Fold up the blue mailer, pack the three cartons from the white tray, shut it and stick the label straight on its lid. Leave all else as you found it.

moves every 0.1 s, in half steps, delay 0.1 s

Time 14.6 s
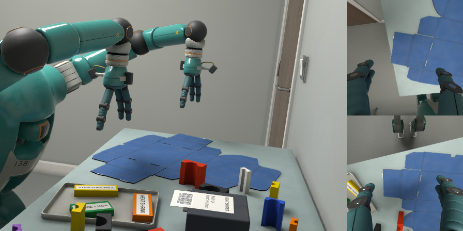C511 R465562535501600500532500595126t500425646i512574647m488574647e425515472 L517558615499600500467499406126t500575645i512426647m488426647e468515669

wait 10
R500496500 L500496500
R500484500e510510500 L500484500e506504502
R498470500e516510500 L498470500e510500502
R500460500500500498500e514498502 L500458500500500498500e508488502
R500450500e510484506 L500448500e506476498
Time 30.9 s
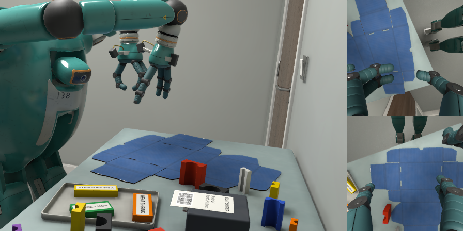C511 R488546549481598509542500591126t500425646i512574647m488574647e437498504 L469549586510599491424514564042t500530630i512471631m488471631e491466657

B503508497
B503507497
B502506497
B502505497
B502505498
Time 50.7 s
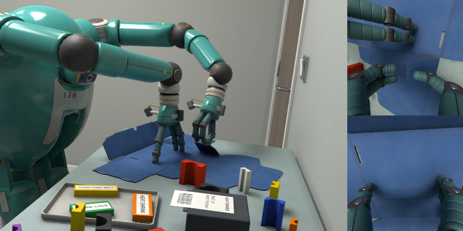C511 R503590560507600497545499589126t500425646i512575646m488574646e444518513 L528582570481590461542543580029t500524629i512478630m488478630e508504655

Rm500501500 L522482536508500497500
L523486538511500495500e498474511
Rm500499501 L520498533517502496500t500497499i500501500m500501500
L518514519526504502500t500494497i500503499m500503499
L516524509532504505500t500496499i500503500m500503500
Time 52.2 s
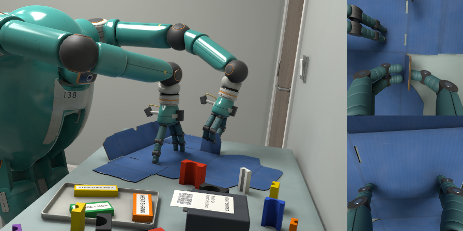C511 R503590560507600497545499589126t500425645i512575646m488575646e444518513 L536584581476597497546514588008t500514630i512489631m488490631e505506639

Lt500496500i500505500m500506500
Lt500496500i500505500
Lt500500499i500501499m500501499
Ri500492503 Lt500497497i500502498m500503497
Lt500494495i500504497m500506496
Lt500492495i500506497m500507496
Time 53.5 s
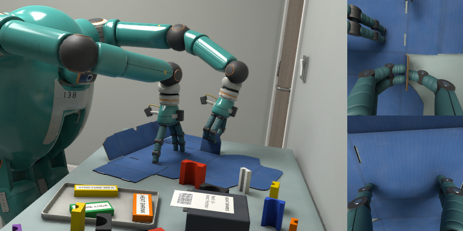C511 R503590560507600497545499589126t500424645i512575646m488575646e444518513 L536584581476597497546514588000t500510629i512494630m488494631e505507639

R501526509 L505502511
R501526509t500505502i500492503 L499498513498498494500
Ri500493503 L490492514495496489500
R497526502497502502500t500507503 L483488514493498486500e506448552
Rt500508503i500494503 L480488513493498486500
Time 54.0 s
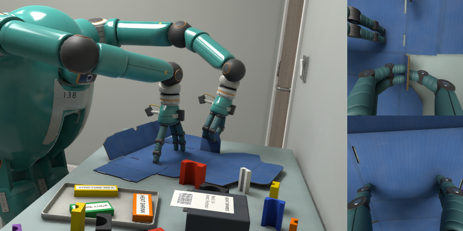C511 R504590561507600498545498589126t500422644i512572647m488574646e444518513 L535584583480598495546514588000t500510629i512494630m488494631e506503645

R499526498 L477490513493496486500
Rt500508503 L477490513492496484500
L476492514492498484500
Rt500508503 L473494513492498484500t500491494i500506496m500509495
Ri500493502 L473500513491496482500
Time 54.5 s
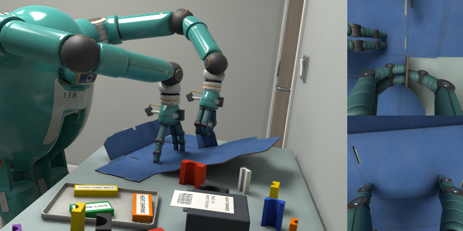C511 R504590561507600498544499590126t500424645i512574647m488574646e444518514 L530581587497599486546514588000t500510630i512495630m488495631e506490658

L473504513491496482500
Rt500508503 L472508516492498484500
Ri500492503 L472512516492496484500e490468514
Re502506503 L472518516492496484500e490470507
Rm500499500 L474522515492496484500
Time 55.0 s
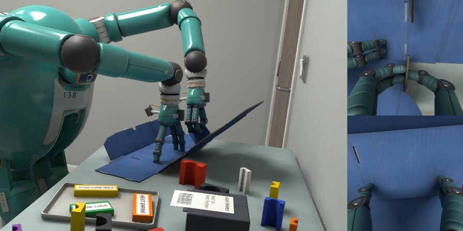C511 R504590561507600498544499590126t500424645i512575646m488575646e445518514 L524581589515596477546514588000t500510629i512495630m488494630e503481663

Rt500508503i500491503 L477524516491496487500
Rt500508503 L477528516492496488500
L480530513494496492500
Rm500499501 L485530513498498497500
Rt500509504i500490504 L491522508
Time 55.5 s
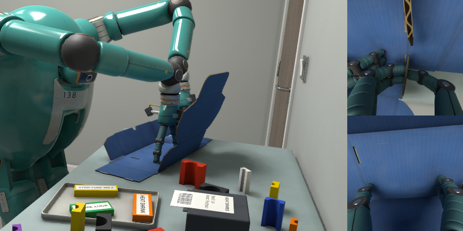C511 R504590561507600497544499590126t500424645i512575646m488574646e445517514 L519585592528592471546514588000t500510629i512495630m488493630e503482665

L499514506502498503500
L512500499505498511500
L523488494509500518500e498496497
L532484490512502521500
Rt500509503i500489504 L531486489511502524500t500494497i500504498m500508496
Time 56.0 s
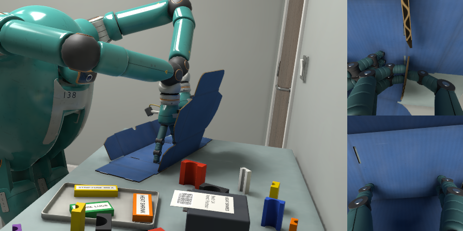C511 R504590561507600497544500590126t500425646i512575646m488574647e445517514 L520584591523594474546513588000t500510629i512495630m488493631e503481664

Rm500498500 L527490487511502524500t500498499i500502500m500503498
L524492486509502520500t500501500i500499501m500500499
L519496489507502517500t500502500i500498501m500498499
L516498492506502513500t500500499i500499500m500500499
Ri500489504 L514500493504502509500t500500499i500499499m500499499
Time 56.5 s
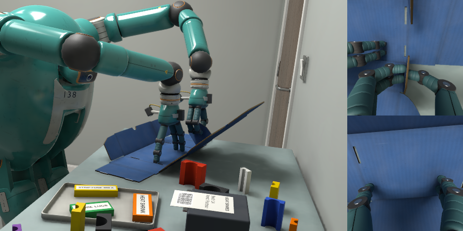C511 R504590561507600497544499590126t500424645i512575646m488573646e445517514 L525581589503598483545514588002t500512630i512494630m488492632e505486661

L513496494504500509500t500503500i500496500m500496500
Ri500488504m500500501 L504478502503492512500t500513501i500485500m500487500
L497458509500484514500t500505500i500493500m500495500e496482515
L494456516498478518500t500509500i500489500m500490499e497480524
L495468518498474523500t500501499i500497500m500497499e500494524
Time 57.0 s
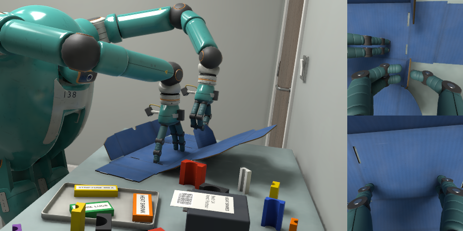C511 R504590561507600497544499590126t500424645i512575646m488574647e445517514 L526575589493599485539516590019t500520630i512484630m488484631e505487661

L499478520498472526500t500505500i500493500m500493499e501502526
Ri500488504 L502482521498470526500m500496500
Rm500500499 L503494522498472523500t500502500
L505500521498474523500
Ri500487504 L506506523498474523500
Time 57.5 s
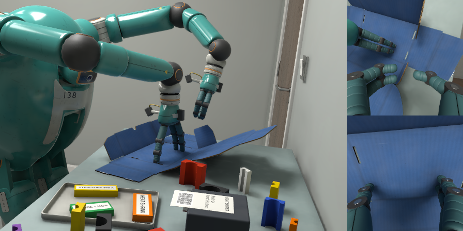C511 R504590561507600497544499590126t500424645i512575646m488573647e445517514 L525569595476595479508524597030t500524629i512477630m488478630e505488669

L508508523498472523500
Rm500501500 L508506526498472523500
L508506526498472523500
L506510523498472523500
L505512518498474523500
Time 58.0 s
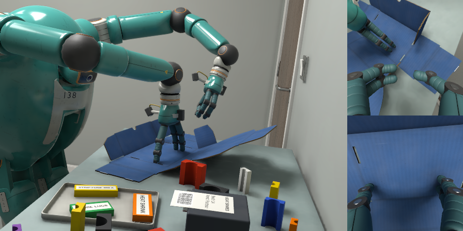C511 R504590561507600497544499590126t500424645i512574646m488574646e445517514 L526569601463588469478524595030t500524629i512477630m488478630e505493676

L506518516497472524500e502536525
Rt500510504 L503524512497472524500e503548529
L503530508498472523500e502552525
Rm500499501 L500534500498472523500e503550519
Ri500487505 L499536496498472523500e500548517
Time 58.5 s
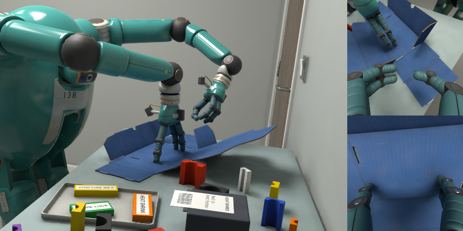C511 R504590561507600497544499590126t500424645i512574646m488574646e445517514 L526575604455578457450518585030t500524629i512477630m488478630e506504682

Rm500499500 L498538497498472523500e500550517
L498534497497472524500e495548518
L498540497497472524500e495550518
Ri500486504 L499538496498472523500e492548517
L498536497498474523500e492546517
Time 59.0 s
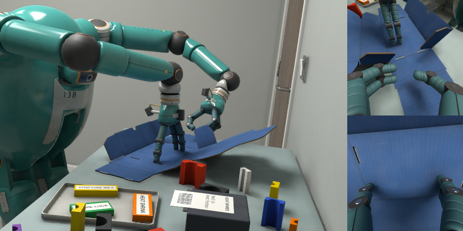C511 R504590561507600497544499590126t500425646i512574647m488574646e445517514 L525582603452568445429507570030t500524629i512477630m488478630e505514686

L502520499499484513500e495528513
Le499510506
L503502498
L502502499500500500500
Rt500510503 Lt500501501i500500501m500499501
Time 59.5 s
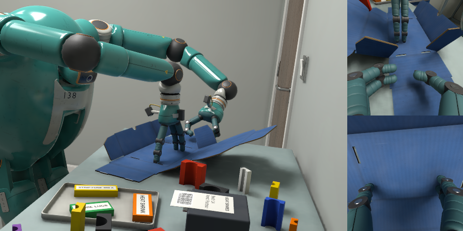C511 R504590562507600497544499590126t500424645i512574646m488574646e445517514 L524587603453563438421500561030t500524629i512477630m488478630e504521688

Lt500510507i500490507m500489507
Lt500536512i500464513m500464513
Lt500560504i500437505m500437505
Ri500486505 Lt500564491i500434492m500434492
Rt500510504m500501500 Lt500545486i500456487m500455487
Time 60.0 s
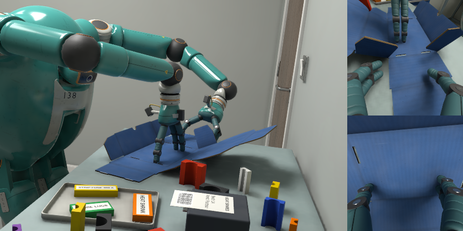C511 R504590561507600498544499590126t500424645i512574646m488574646e445518514 L524587603453563438421500561126t500578638i512421641m488421641e504521688

Li500479489m500479489
Lt500509494i500491494m500491494
hold
Rm500499500 L502504496t500502498
Rt500511504 L502512482498496501500t500501499
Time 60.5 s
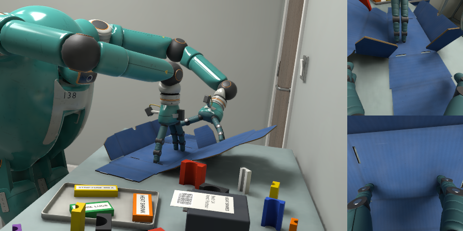C511 R504590561507600498544499590126t500424645i512574647m488575646e445517514 L524587603453563438421500561126t500601626i512398629m488398629e504521688

L500518468497494502500e498530489
L497518463496494505500e497540488
L492512462494496506500e496538491
Ri500485504 L485506467492498506500e495536496
L480498475490500507500e492530506
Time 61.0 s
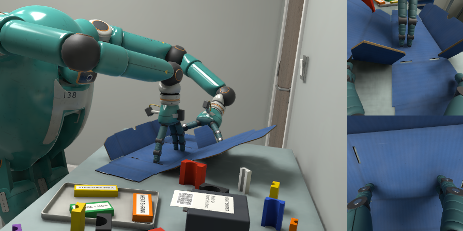C511 R504590561507600498544499590126t500424645i512574647m488574646e445517514 L522590594453558434418500558126t500602626i512398629m488398629e504530686

L473490489490500507500e488520518
Ri500485505 L465488502488500508500e485518532
L462488511483500504500e479522541
L460496512482502502500e476526543
L461496510483498500500t500497502i500504503m500502502e474526544
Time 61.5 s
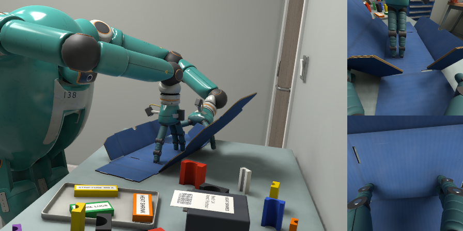C511 R504590561507600497544499590126t500425645i512574646m488574646e445517514 L513586595451547426418504557126t500602626i512396627m488398629e499535694

L463504506486492500500t500494505i500506505m500505504e470530544
L468504492493482500500t500493505i500507506m500506504
L476504482498474501500t500498501i500504503m500502501
L486500486499482503500t500502498m500499499
L496496493t500503499i500502502m500498499
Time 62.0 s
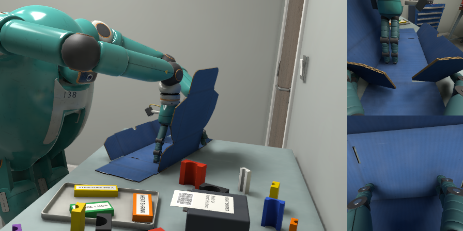C511 R504590561507600497544499590126t500424645i512574646m488574646e445517514 L507586593465542416409507542126t500597629i512397628m488402632e493538704

L499494496502502503500t500499502i500503503m500502501
L501492497502502503500t500496503i500504503m500504502
L502490496502502503500i500505504m500503502
L502488496
L502488496501502502500
